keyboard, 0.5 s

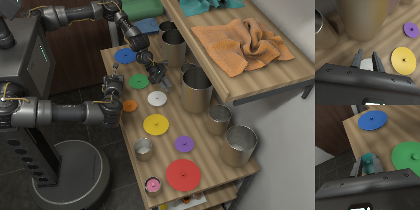R -255 1168 1142, -4 60 80, 100 0 5, 29. L 42 1112 1009, 57 77 -29, -46 0 -89, 29. Camera 1207, -1 78 62, 100 1 0

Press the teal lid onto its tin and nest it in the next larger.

R> f9
